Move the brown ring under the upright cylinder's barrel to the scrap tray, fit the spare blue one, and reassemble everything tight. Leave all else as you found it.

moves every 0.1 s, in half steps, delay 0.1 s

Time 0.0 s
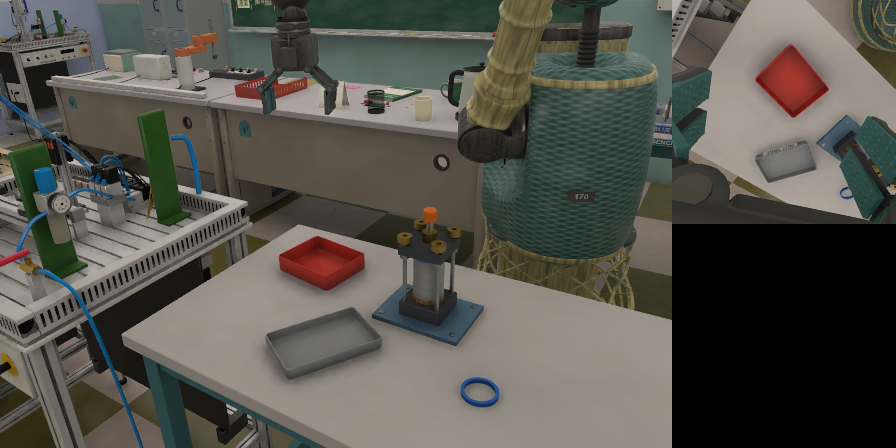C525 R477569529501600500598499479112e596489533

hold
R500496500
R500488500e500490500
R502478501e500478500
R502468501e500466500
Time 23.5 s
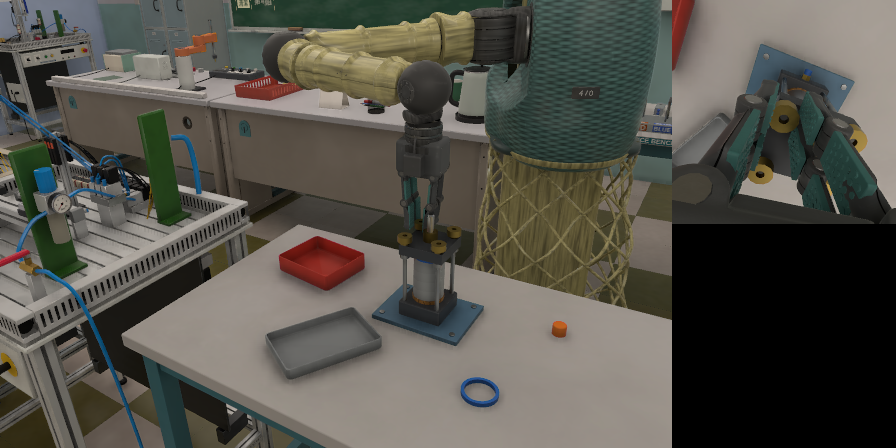C525 R531606480499600500591501458022e469549581

R503500499499392497500
R503500499499396497500
R503500499501398498500
R503500499501398498500
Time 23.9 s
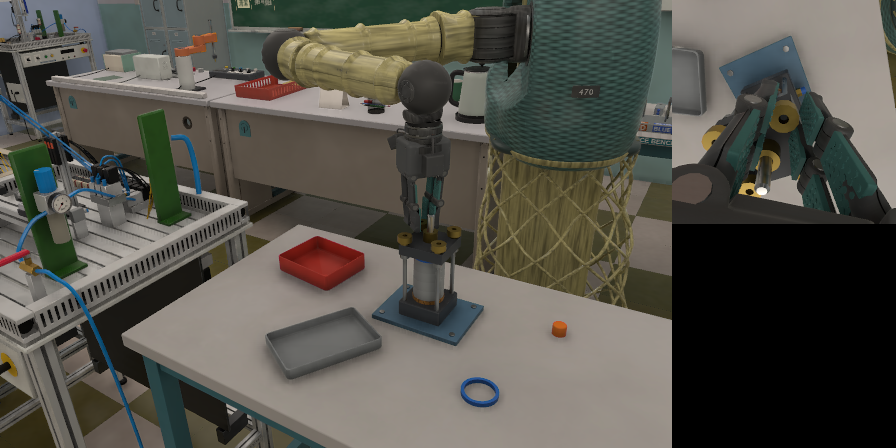C525 R531606480499600500593501538022e469548582

R504500501501400498500
R504500501502398497500
R504500501502398497500
R506500499503386499500
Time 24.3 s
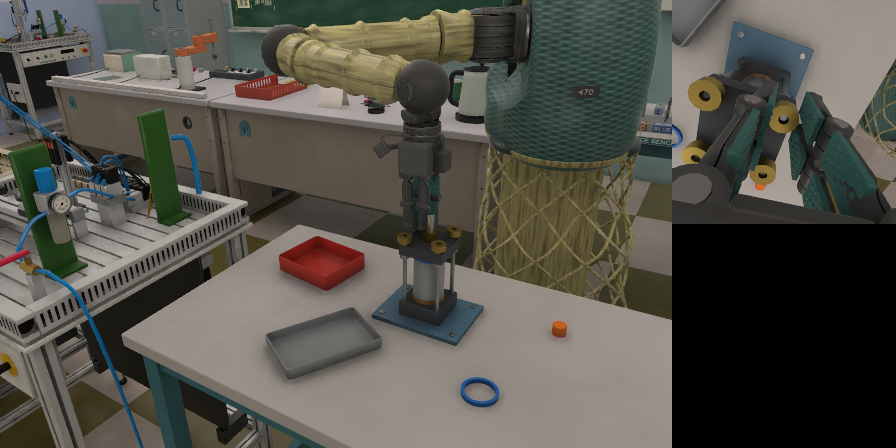C525 R531606480500600499536501593022e469545582

R506500499503390499500
R507500500501398498500
R506500502501398498500
R506500502501398498500
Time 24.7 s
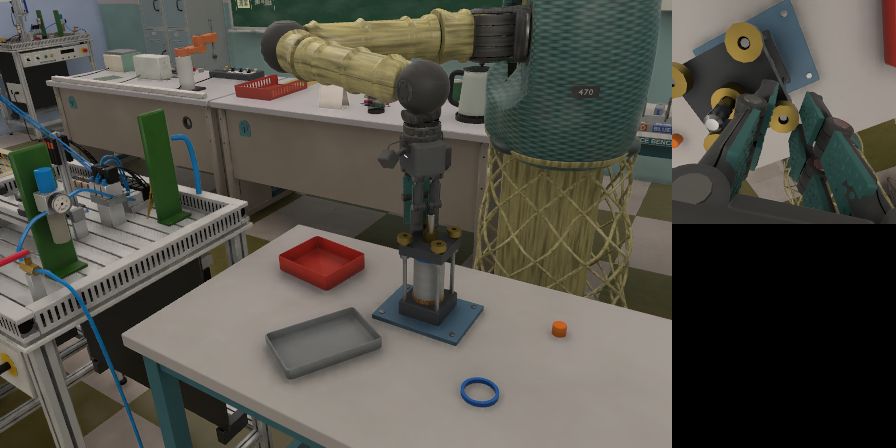C525 R531606480500600500457500590022e469543582

R506500502500398500500
R506500502500398500500
R506500502500398500500
R505500503502386501500
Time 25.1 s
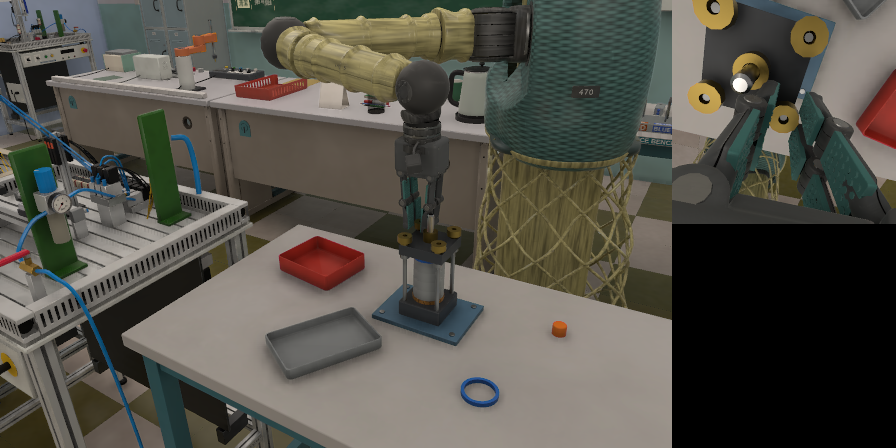C525 R531606480500600499414501552022e469541582

R505500503502382501500
R505500503500402500500
R503500502500426500500
R503500502500454500500
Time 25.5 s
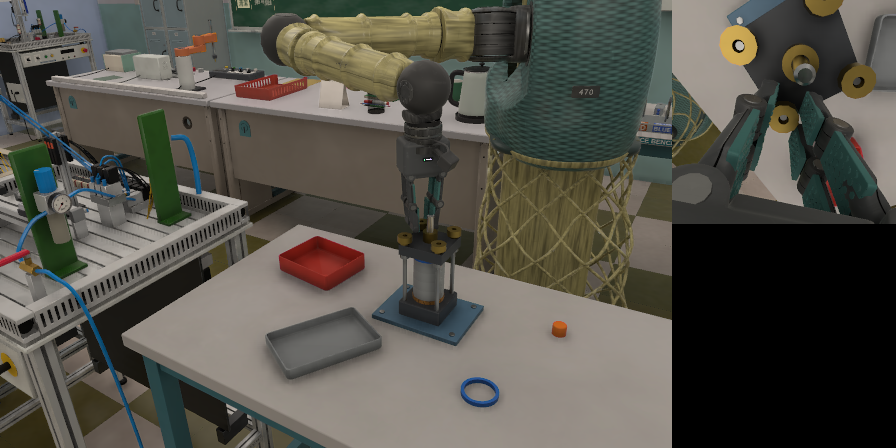C525 R531606480500600500405500470022e469539581

R503500502500482500500
hold
hold
Re497540501
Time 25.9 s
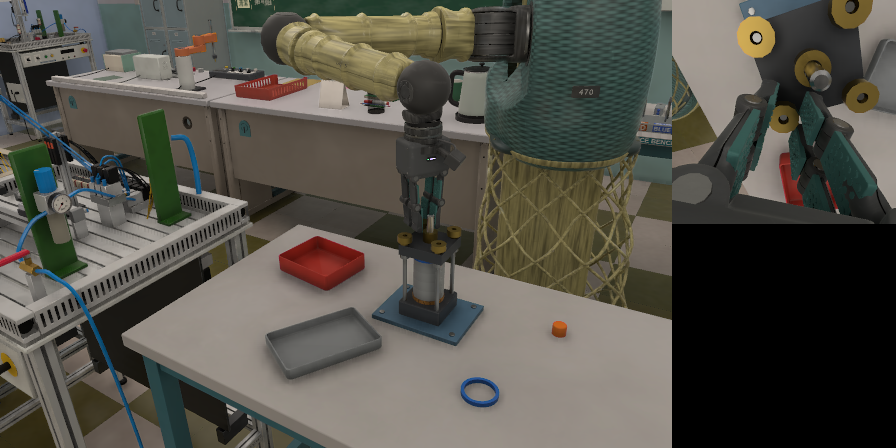C525 R531606480500600500407500462022e469539581

hold
hold
Re497532501
hold
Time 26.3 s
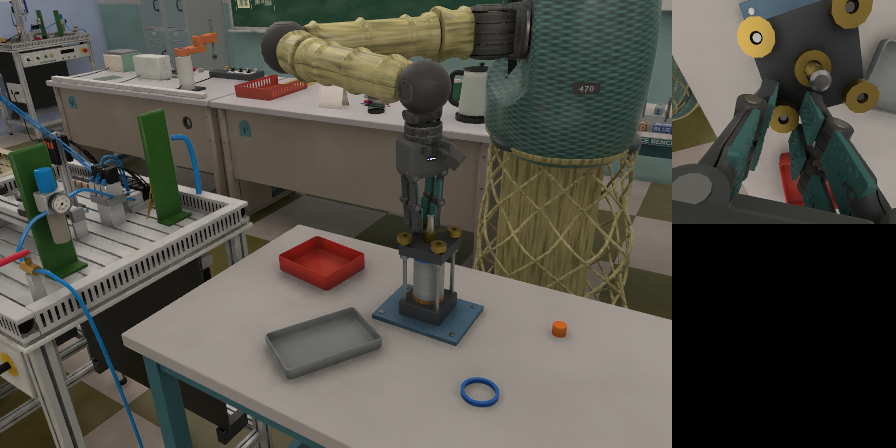C525 R531606480500600500407500462022e469544581

R503502502500502500510
R503502502500502500508
hold
R500498500
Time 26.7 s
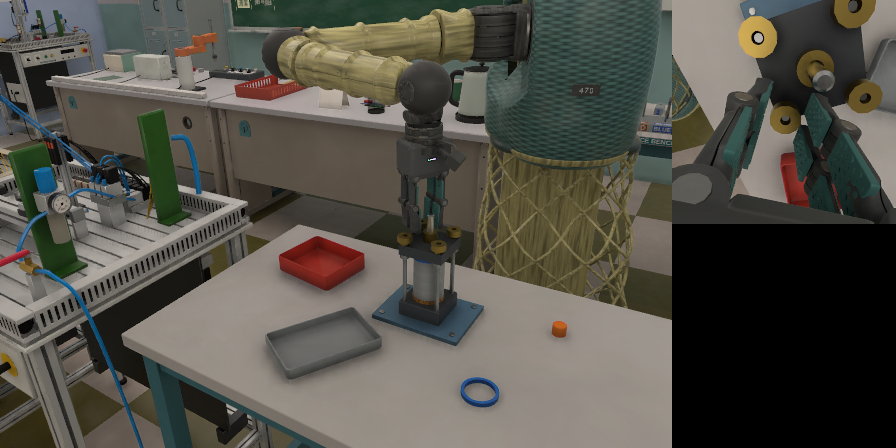C525 R532607480500600500407500463030e469547581

hold
R500490500500504500500
R502478501500508500500
R502474504500526500500
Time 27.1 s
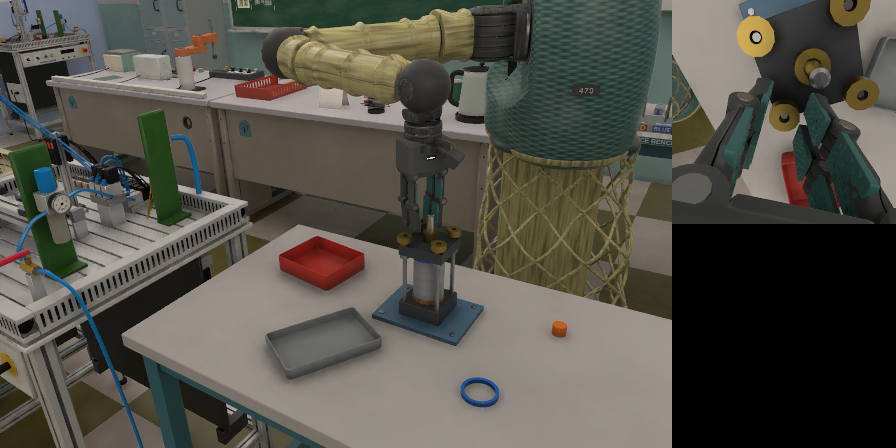C525 R531605480500600500406500465030e469547582

R501478506502548501500
R498486506502572501500
R500494507500590500500e496518507
R500498507500600500500
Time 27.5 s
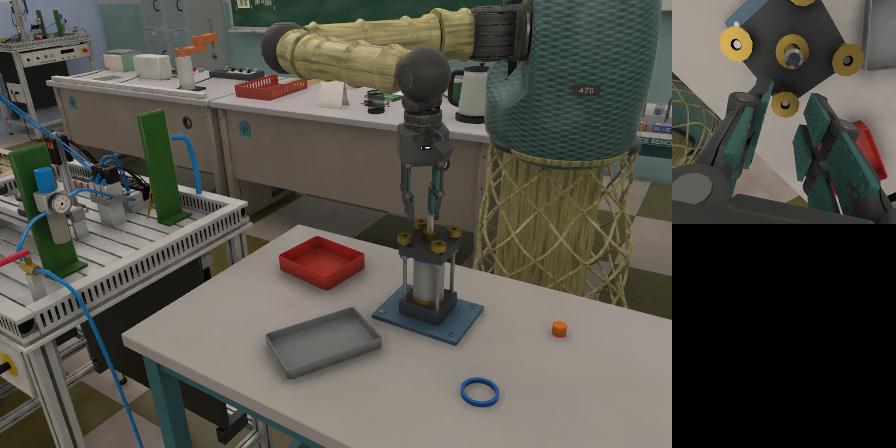C525 R531601481500600500401500516030e468546583

R499502504500602500500e498510503
R500500500500604500500
R503500499502602501500e498502499
R503498499502602501500
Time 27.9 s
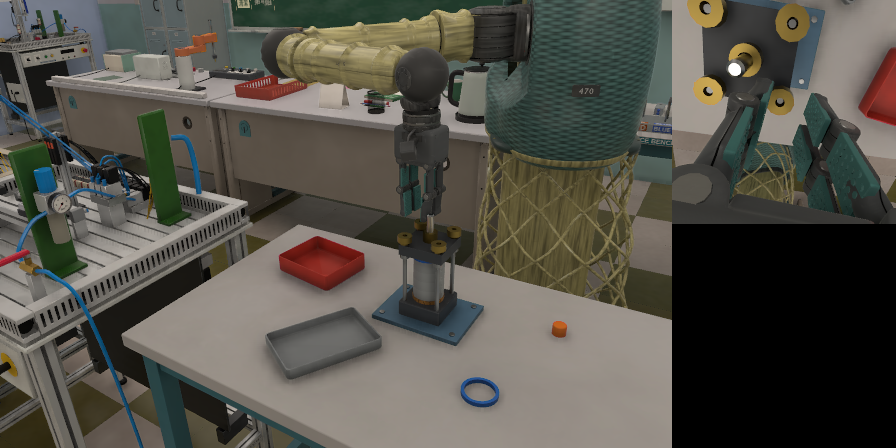C525 R531602482500600500433500574030e468547583

R502500501500604500500e498502499
R500500500499604502500
R502500501502602501500e498500499
R503498499500602500500
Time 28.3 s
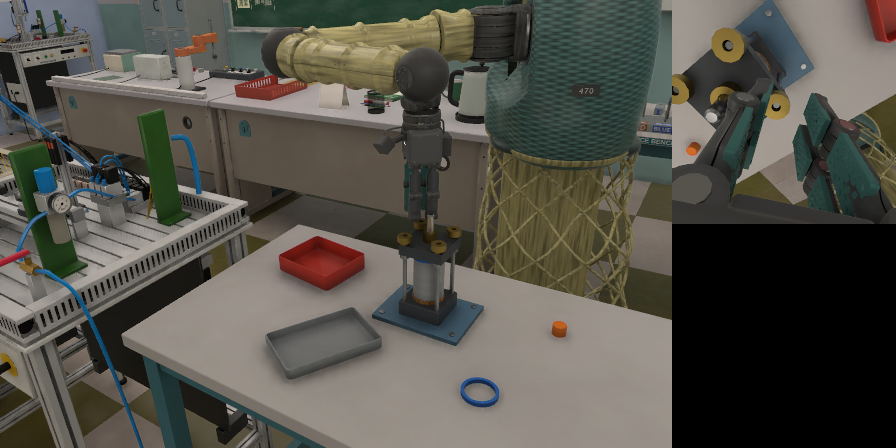C525 R531601482500600500513500599030e468547583

R502500501500602500500e499502502
R502498501502604501500
R500500500502602501500e498502499
R501498498499602502500
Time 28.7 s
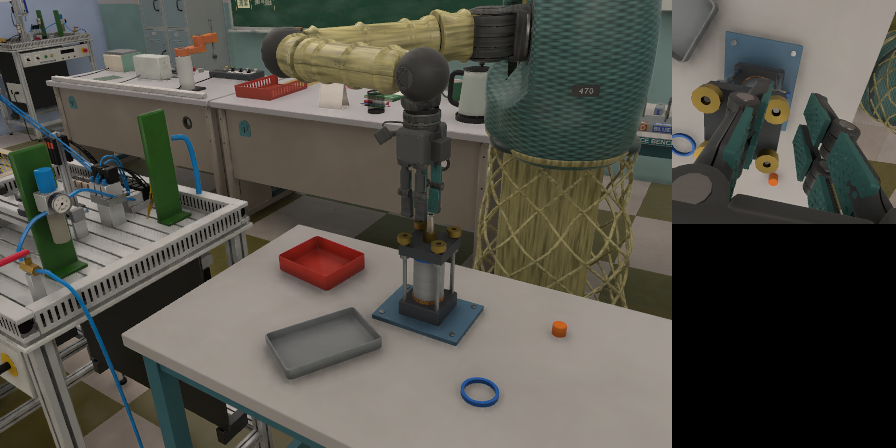C525 R531601482500600500579500562030e468547583

R502500501499604502500e499502502
R502498501500604500500
R500500500500602500500e498502499
R501498498500602500500
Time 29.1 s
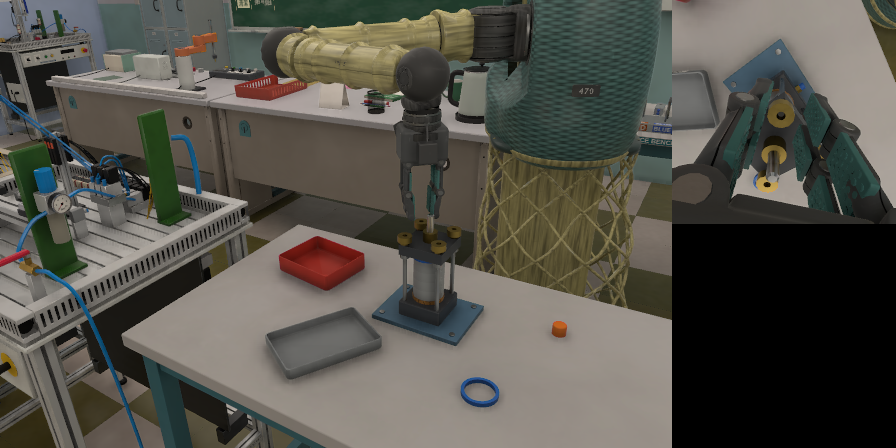C525 R531601482500600500599500488030e468547583

R502500501500602500500e498502499
R503500499500602500500
R502500497500604500500e501500496
R503500492502602501500
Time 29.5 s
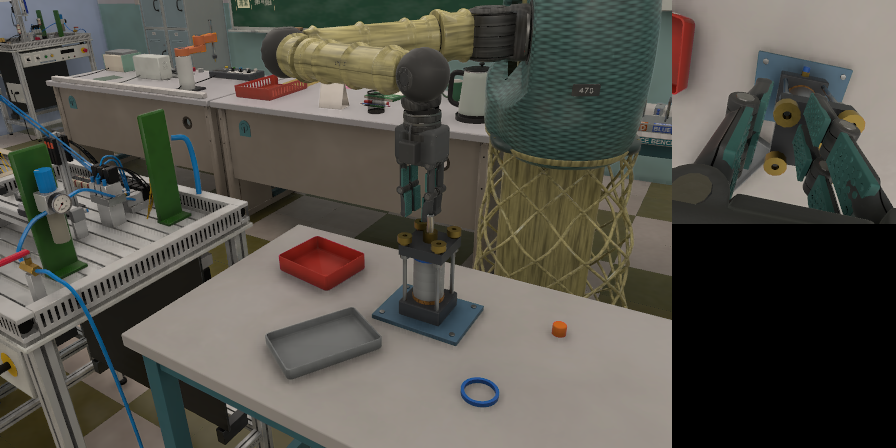C525 R531601481500600500563500422030e468547583

R503504492502602501500e501504491
R503512492500590500500e503512495
R502522497500566500500
R501522498500538500500
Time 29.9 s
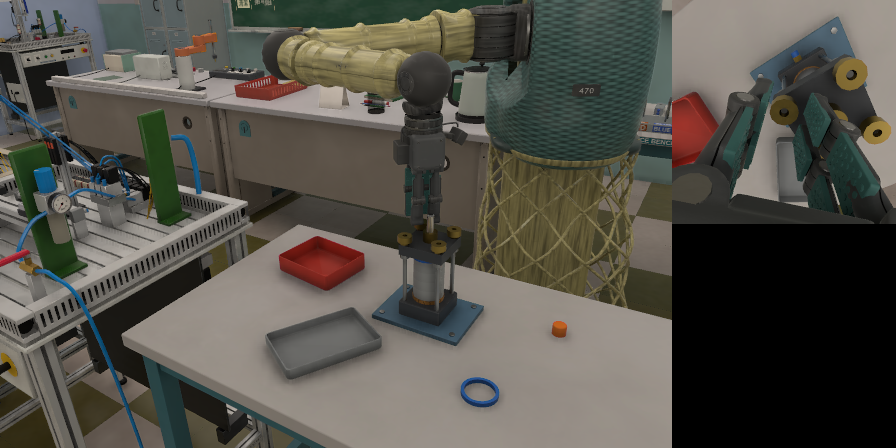C525 R531604480500600500507500400030e469548581

R503514499500516500500
R502506501500504500480
hold
hold
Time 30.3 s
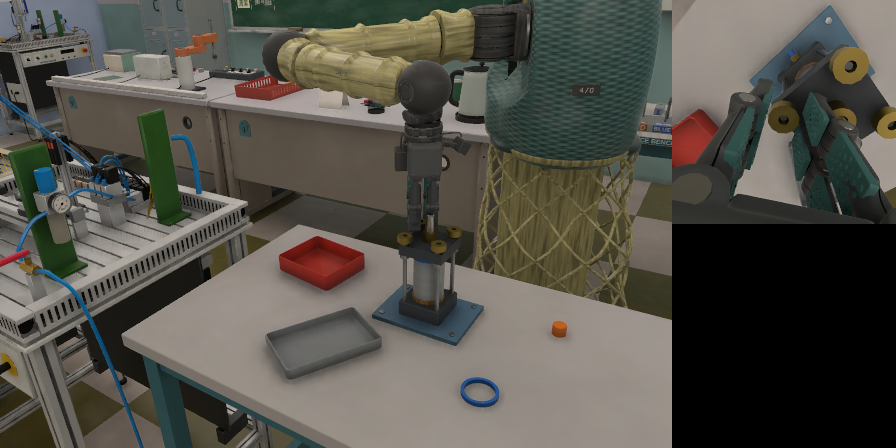C525 R531607480500600501495501400023e469548581

hold
hold
hold
R502498501500472500500
R502498501498442499500e500500500
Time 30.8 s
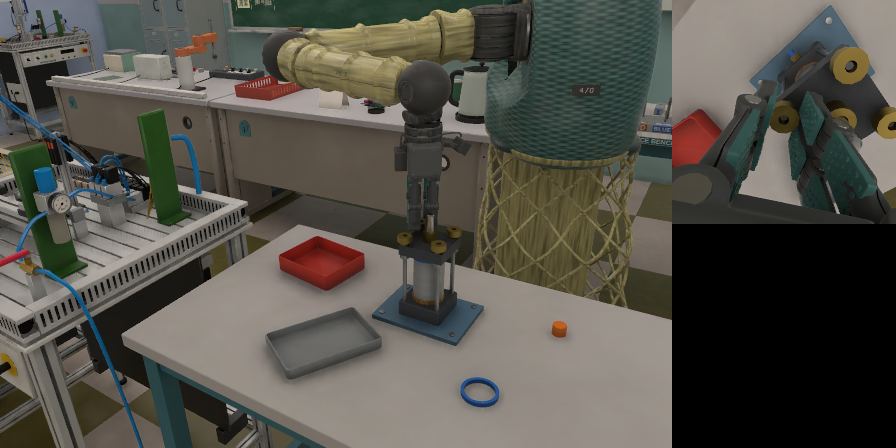C525 R531607480500600501496501400022e469549581

R502498501498420499500
R502498501498406499500
R502500501498400499500
R503500499498398499500
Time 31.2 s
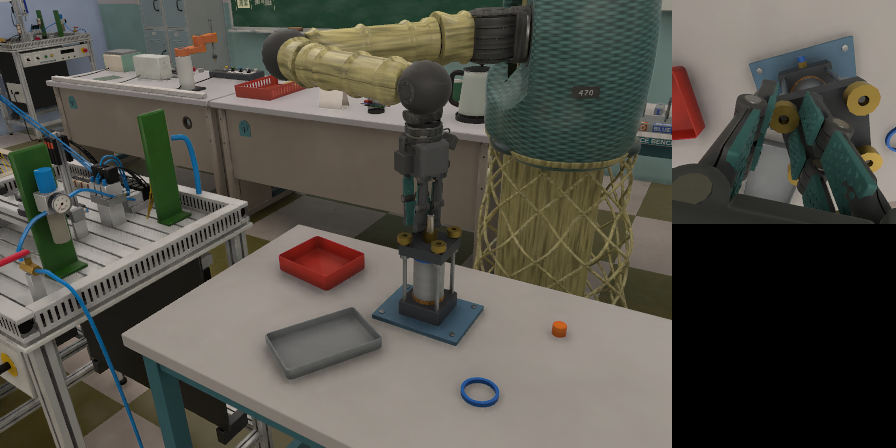C525 R531607480499600501557501418022e469547581

R503500499499398497500
R503500499499398497500
R503500499499390497500
R503500499499394497500
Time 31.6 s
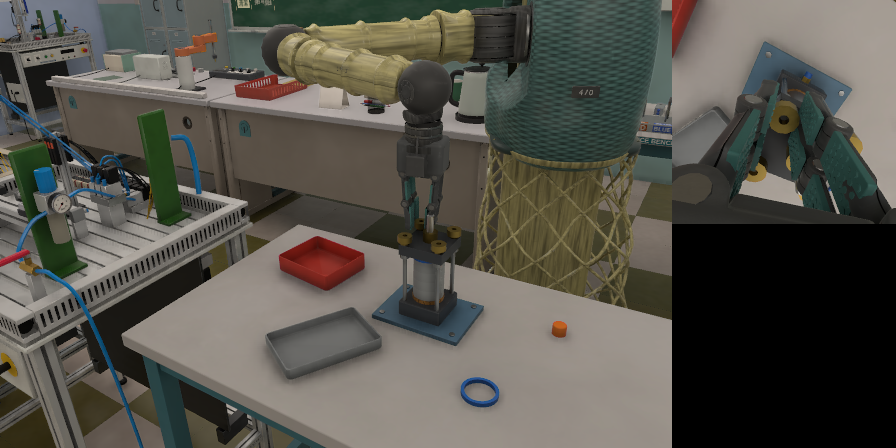C525 R531606480499600500598501480022e469545581

R503500499499398497500
R503500499499398497500
R503500499501398498500
R503500499502398497500
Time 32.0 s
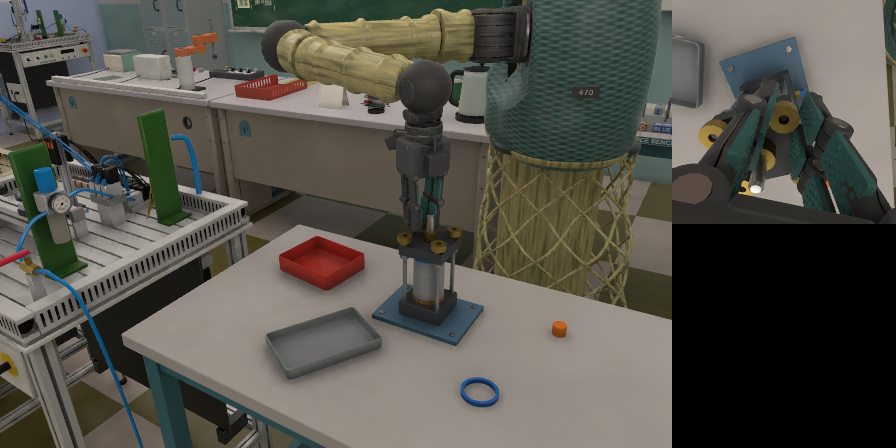C525 R531606480499600500584501554022e469543582

R503500499502398497500
R506500499502398497500
R506500499503390499500
R506500499501394498500
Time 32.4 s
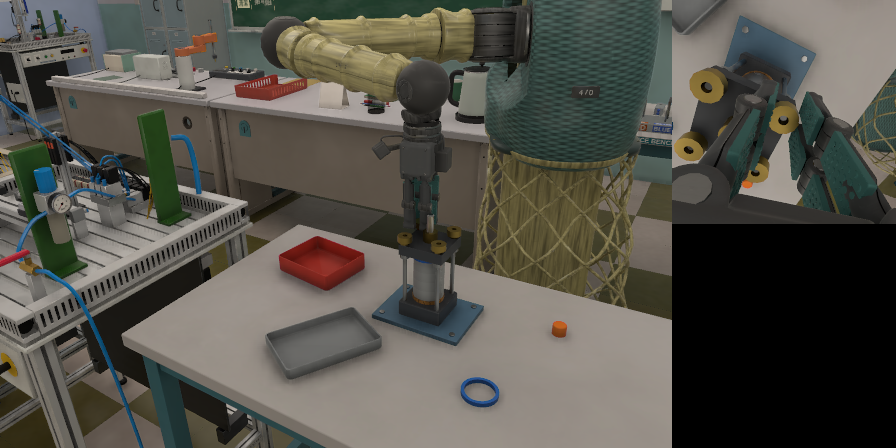C525 R531606480500600499534501594022e469541582

R504500501501398498500
R506500502503398499500e497560498
R506500502503398499500
R506500502503386499500
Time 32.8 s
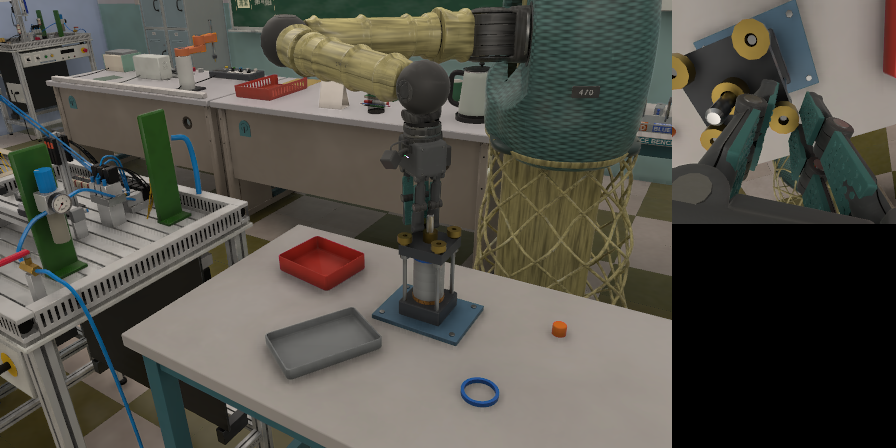C525 R531606480500600499454500589022e469546582

R506500502503388499500
R506500502503396499500
R505500503500386500500
R505500503500382500500
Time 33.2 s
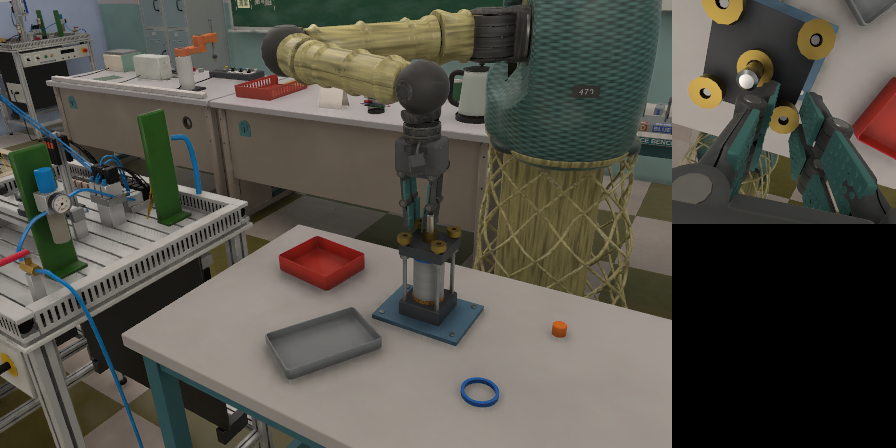C525 R531606480500600500405500533022e469545582

R503500502500402500500
R503500502500426500500
R503500502500454500500
hold
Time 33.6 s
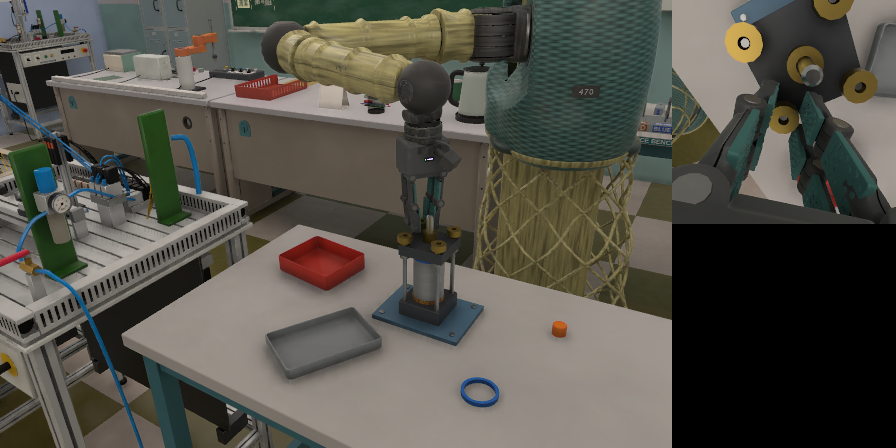C525 R531606480500600500406500466022e469543581

hold
hold
hold
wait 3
R503500502500500500510
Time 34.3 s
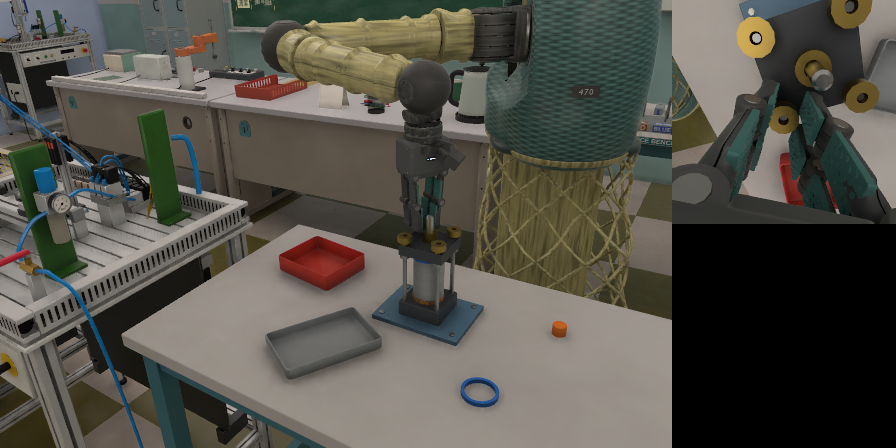C525 R531606480500600500407500463022e469543581

R503500502500500500508
R502500501
R500490500500504500500
R500478500500510500500
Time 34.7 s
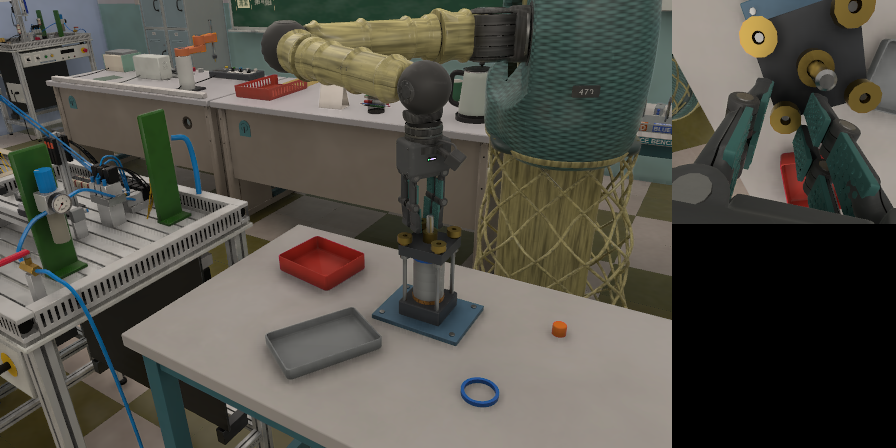C525 R531606480500600500407500463030e469543582

R501474503500528500500
R501478506502550501500
R500486507502572501500e498496506
R500494507500590500500e497504508
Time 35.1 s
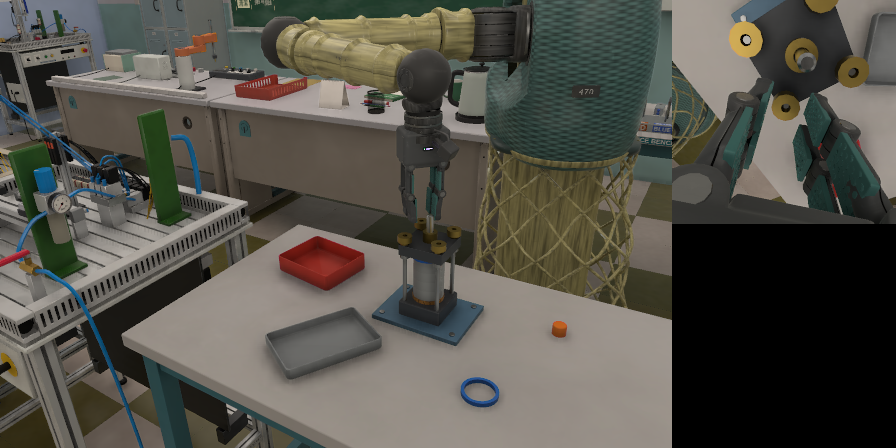C525 R531602481500600500401500489030e469541582

R500500507500600500500
R501500503500602500500e500500500
R502500501500602500500
R500500500500602500500
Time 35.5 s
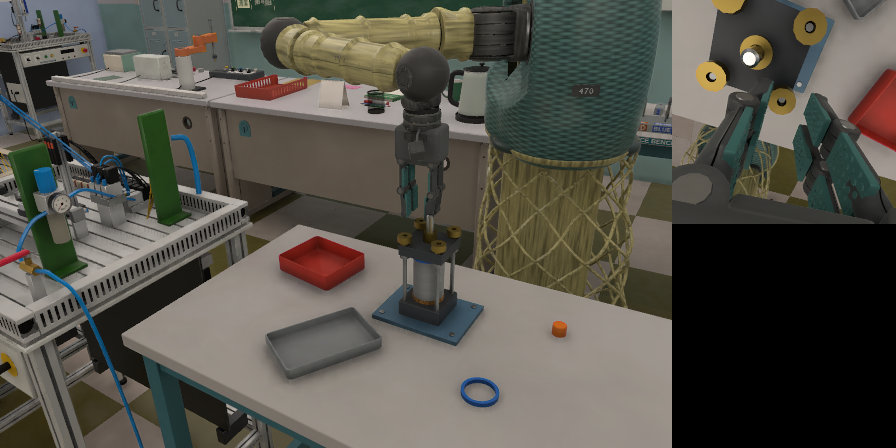C525 R531601482500600500426500567030e468541583

R502500501502602501500e499500502
R503498499502604501500
R501498498500602500500e501502498
R500498500499602502500
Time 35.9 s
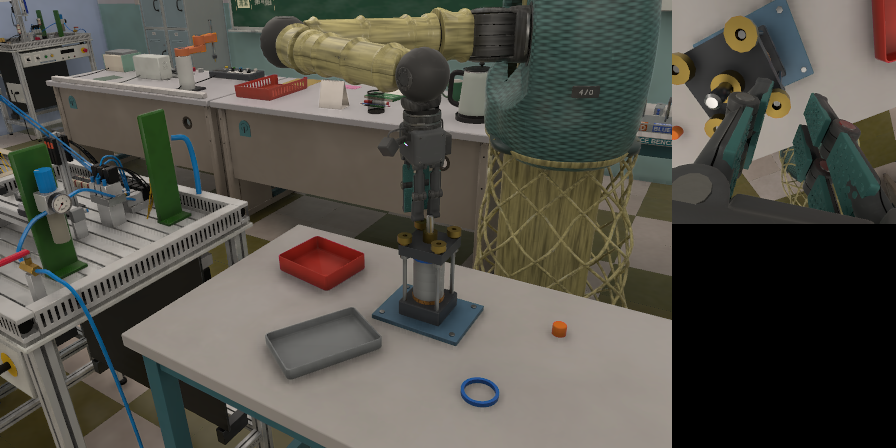C525 R531601482500600500484500599030e468541583

R501500503502604501500e499500502
R503500499500602500500
R503500499500602500500e501500498
R502498501500604500500
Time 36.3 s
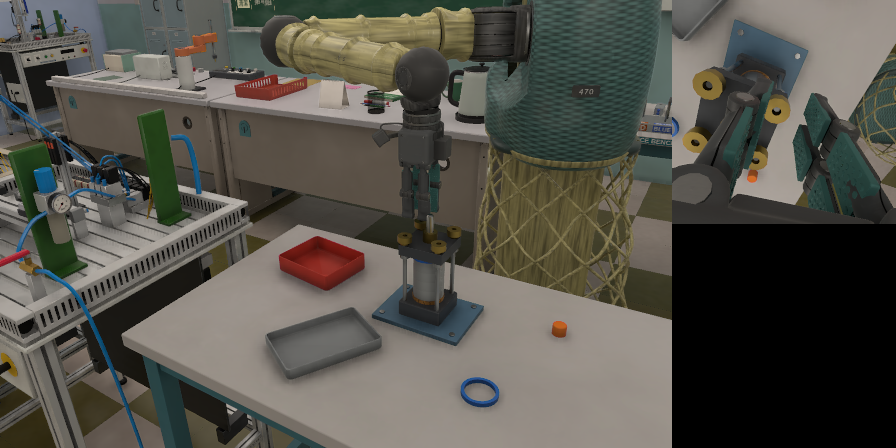C525 R531601482500600500565500576030e468541583

R502500501502604501500e499498502
R500500500502602501500
R501498498500604500500e500502500
R503498499499604502500
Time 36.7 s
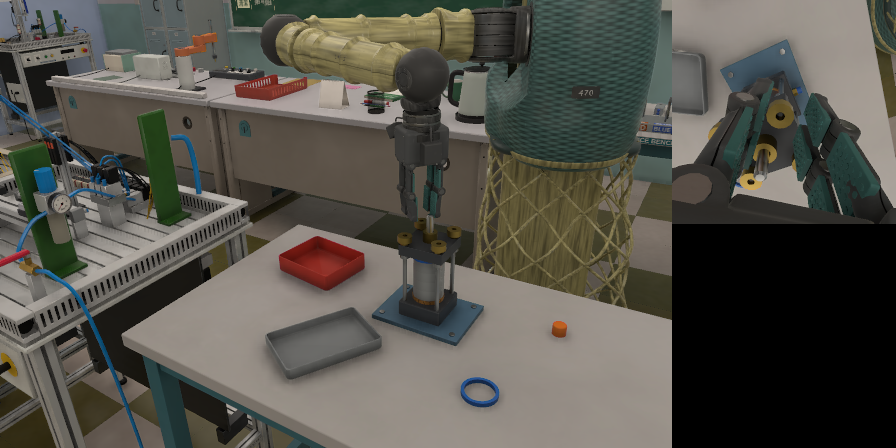C525 R531602482500600500598500518031e468540583

R502500501502602501500e499500502
R500498500500602500500
R501498498500602500500e500500500
R502498497500604500500
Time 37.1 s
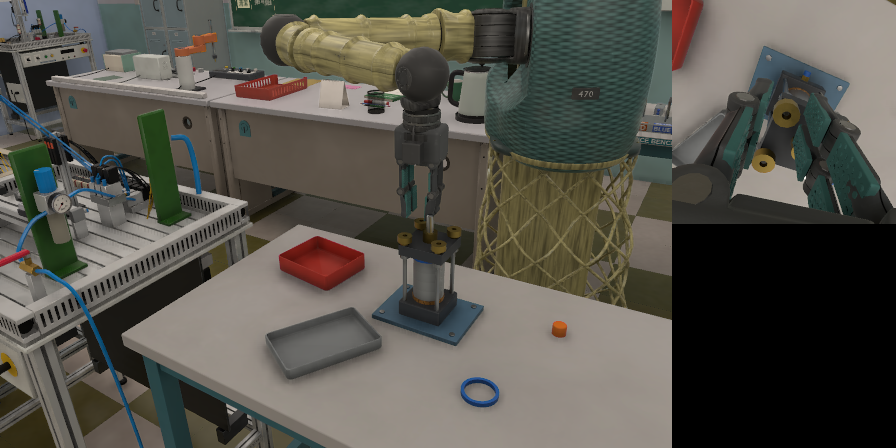C525 R531601482500600500577500436030e468540583

R504504493502602501500e502504489
R504506491502602501500e503504488
R503512492500590500500e502502494
R502520497499566502500e500504500
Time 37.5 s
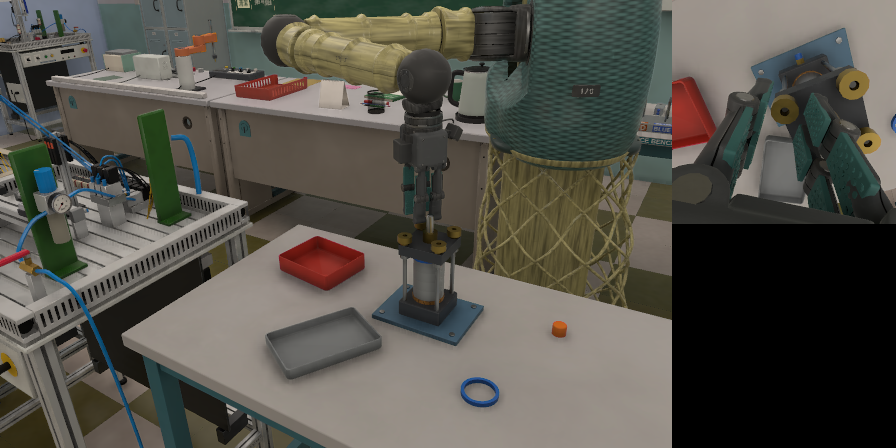C525 R531603480500600501521501402030e469540582

R500522500499540502500e499504502
R500514500e499504502
R501504498500504500480e499500502
R502502501e499502502
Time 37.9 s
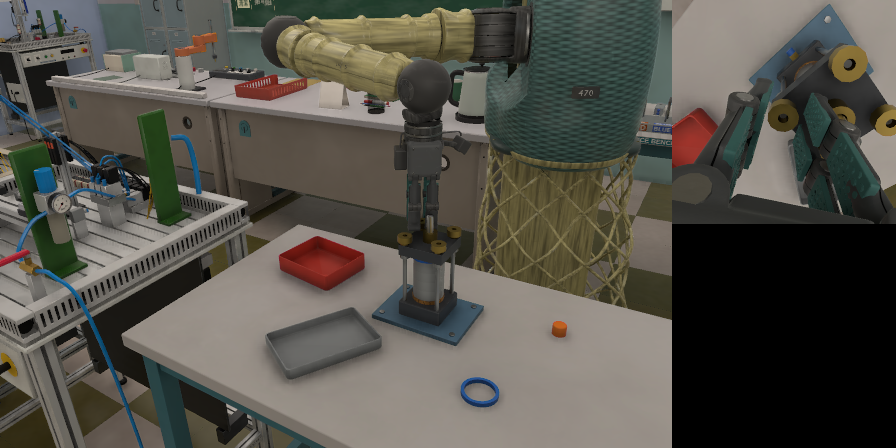C525 R531607480500600500495500400029e469541581

Re498500503
hold
hold
hold
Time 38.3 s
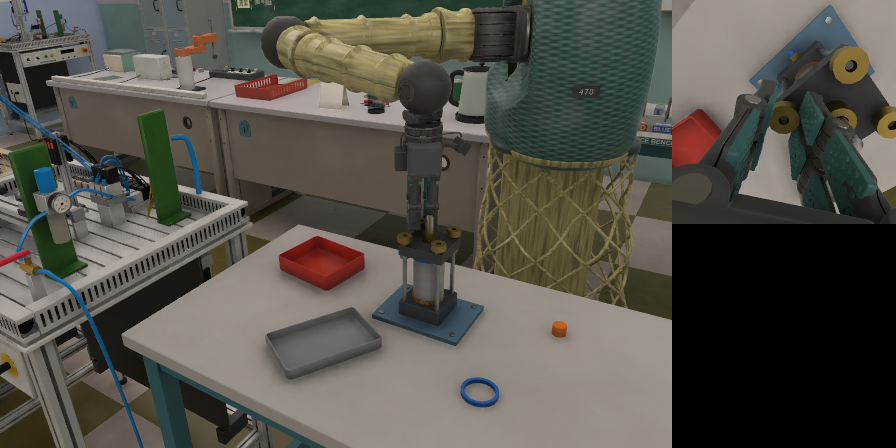C525 R531607480500600500495500400022e469541581

R502498501500472500500
R502498501500442500500
R502498501500418500500e499504502
R500498500498406499500
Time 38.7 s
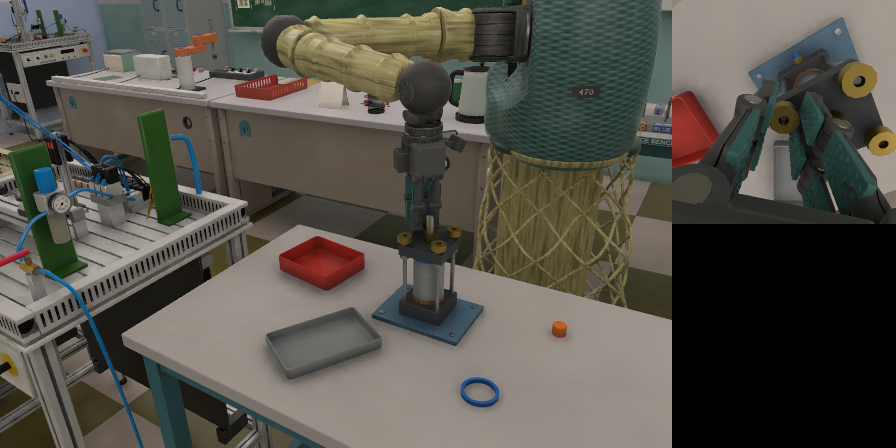C525 R531607480500600500524500403022e469541581

R501498498499400497500e500506500
R501498498500398500500
R501498498498400499500
R501498498499398497500e500504500
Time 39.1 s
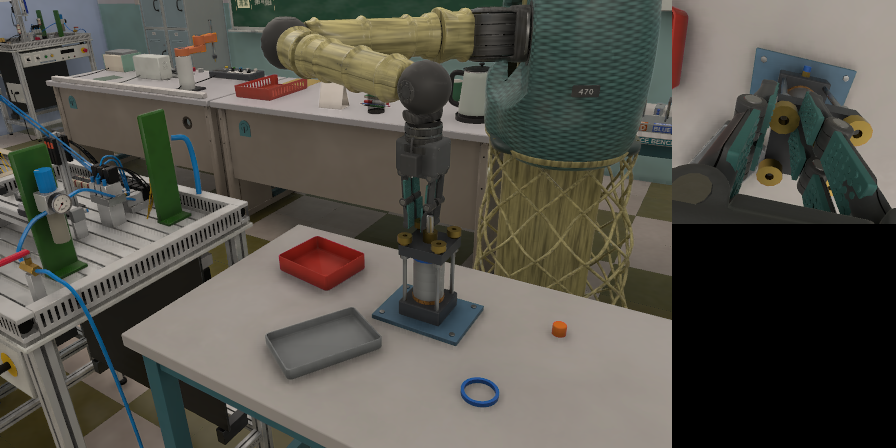C525 R531607480500600500587500451022e469541581

R501498498501390498500
R503500499499396497500
R503500499499398497500e501504503
R503500499501400498500
